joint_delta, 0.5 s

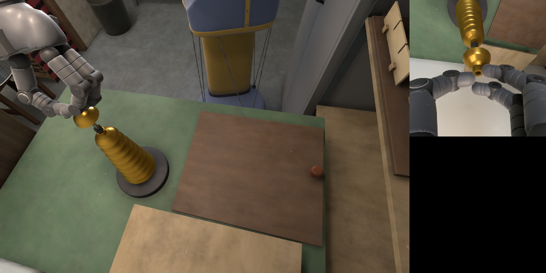R joints 144 53 -120 106 -73 18 57, 793 -368 1304, 44 12 -89, 4 99 16, 1, tips 0 -15 159, 15 15 161, -15 1 157. Torso joints 652. Base. Camera 1039 -103 1624, -47 -7 -88, 5 99 -10

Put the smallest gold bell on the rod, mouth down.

R485505502511509485507499t500509494i500488495m500500500 B500500500
